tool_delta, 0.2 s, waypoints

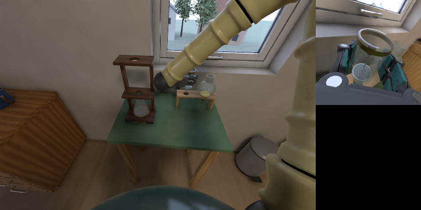R 180 349 616, 68 29 67, 71 0 -71, 57. Camera 1360, 0 67 74, 100 0 0

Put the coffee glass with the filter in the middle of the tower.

R500500496500500500491
